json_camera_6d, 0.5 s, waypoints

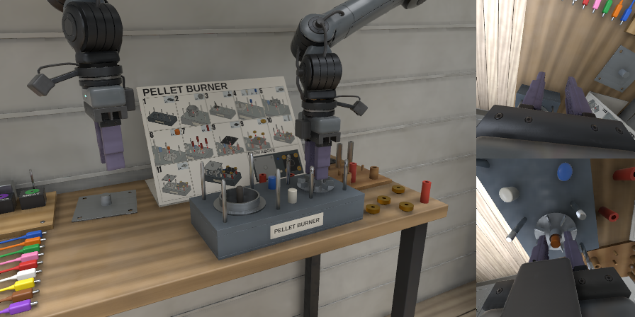R 169 26 791, 3 95 31, -30 -28 91, 30. L -212 0 617, 3 95 31, -50 -25 83, 36. Base. Camera 373, -3 -95 -31
{"right": {"position": [0.169, 0.026, 0.791], "rotation": [-0.954, 0.120, -0.275, -0.298, -0.284, 0.911], "gripper": 0.030}, "left": {"position": [-0.212, 0.000, 0.617], "rotation": [-0.863, 0.183, -0.472, -0.505, -0.254, 0.825], "gripper": 0.036}, "base": [0.000, 0.000, 0.000]}

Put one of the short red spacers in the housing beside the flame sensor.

{"right": {"position": [0.157, -0.037, 0.806], "rotation": [-0.999, 0.021, 0.029, 0.021, -0.308, 0.951], "gripper": 0.033}, "left": {"position": [-0.212, 0.000, 0.617], "rotation": [-0.863, 0.183, -0.472, -0.505, -0.254, 0.825], "gripper": 0.036}, "base": [0.000, 0.000, 0.000]}
